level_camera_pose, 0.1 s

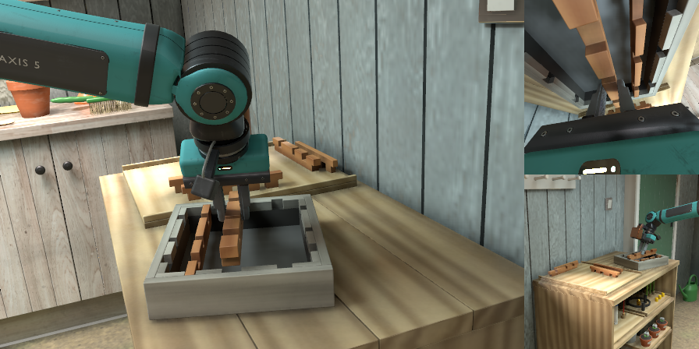R -62 268 695, -1 89 45, -100 0 -1, 21. Camera 348, -2 30 95, 100 8 0
R485567424499589545400500499021

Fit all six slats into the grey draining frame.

R485569424499589545400500499000
